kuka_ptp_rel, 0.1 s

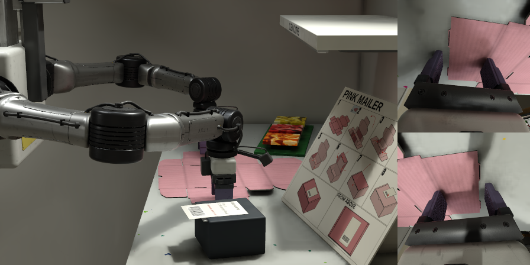R joints 89 36 -96 94 91 -80 52, 559 -160 20, 0 7 -100, 9 -99 -7, 74. L joints 86 56 -91 103 89 -83 52, 520 296 21, 1 -7 -100, 8 -99 7, 74. Torso joints 279. Base. Camera 528 -1614 502, -1 97 -22, 100 1 0

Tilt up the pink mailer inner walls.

R: PTP_REL {A1 -0.25, A2 -0.35, A3 -0.05, A4 -0.33, A5 -0.21, A6 0.20, A7 0.03}
L: PTP_REL {A1 -0.25, A2 -0.50, A3 -0.06, A4 -0.40, A5 -0.22, A6 0.25, A7 0.10}
